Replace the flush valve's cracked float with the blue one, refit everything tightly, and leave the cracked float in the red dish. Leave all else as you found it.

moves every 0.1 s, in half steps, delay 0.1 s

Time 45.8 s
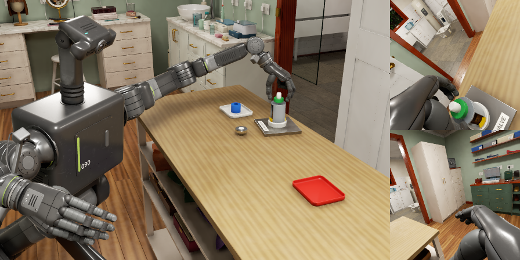C525 R450622414575558532555472421096t515488623i521606624m504606625r487607622l472604602e363671409 L578646635500600500405500530051t515486624i524420625m507420625r490460566l479461560e483623640

Re499500498 L501498497502578499500t500495500i500505500m500505500e565464449
L499498498502558499500t500496500i500505500m500504500
Lt500496500m500504500
Lt500496500i500504500m500504500
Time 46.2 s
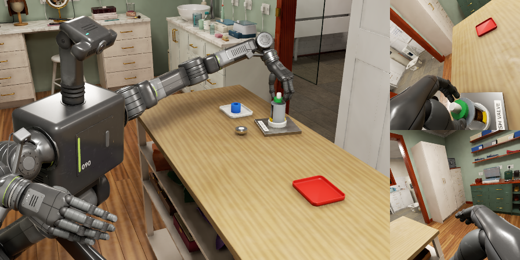C525 R450622414575558532555472421096t515488623i521606624m504606625r487607622l472604602e363671409 L578645634501600499434501575040t515481624i524426625m507426625r490460566l479461560e495617631

Lt500496500i500504500m500504500
L499498498501482502500t500496500i500504500m500504500
L501498497501454502500t501500500i499500500m499500500
L499498498500432500500t501494499i499501500m500501500l500500499
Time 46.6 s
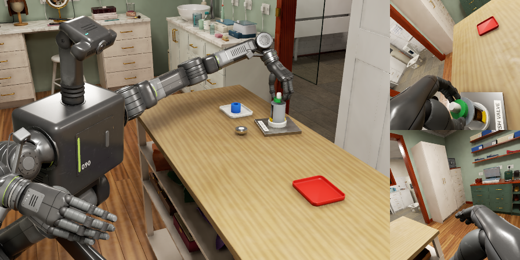C525 R450622414575558532555472421096t515488623i521606624m504606625r487607622l472604602e363671409 L578646635500600500429500570032t514478625i524431625m507431625r490460566l479461560e494617632

L497498499499418498500t502488497i499504499m500504498r500500497l500500497
L499496498499408498500t502483496i499507498m500507497l501500497
L500496496500400500500t502486497r500500497
L500496496500394500500t502486497i499507498m499507498r500500497l501499498
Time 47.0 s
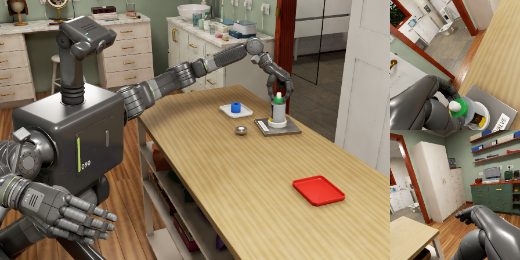C525 R450622414575558532555472421096t515488623i521606624m504606625r487607622l472604602e363671409 L578646635500600500401500517029t514475624i523431625m507431624r490460563l479461557e483623640

L501496497500392500500i499507498l501499498
L502496496500390500500t503486496r500500497l500500498
L502496496500386500500t503485496r500500497l500500498
L502496496500384500500e565472454
